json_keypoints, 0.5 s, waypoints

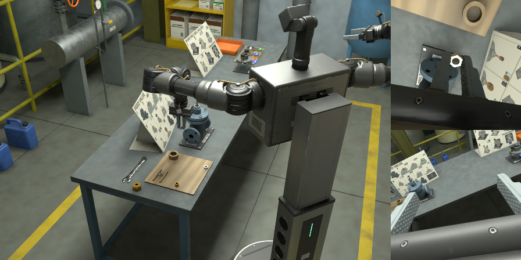R 334 -521 1393, 82 49 -29, 50 -87 -4, 110. L 522 302 980, 0 0 -100, 67 74 0, 16. Base. Camera -1101 979 2118, 76 -35 -55, -42 -91 0
{"right": {"points": [235.1, -579.7, 1427.9, 301.5, -464.8, 1396.0, 366.3, -577.4, 1390.3]}, "left": {"points": [521.8, 302.4, 1100.4, 534.3, 315.6, 980.5, 510.1, 289.2, 980.4]}, "base": [0.0, 0.0, 0.000]}

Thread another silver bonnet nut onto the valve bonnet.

{"right": {"points": [234.7, -579.2, 1428.3, 301.0, -464.2, 1396.3, 365.9, -576.7, 1390.7]}, "left": {"points": [613.3, 227.9, 1134.4, 615.4, 237.8, 1014.4, 610.9, 218.3, 1014.4]}}
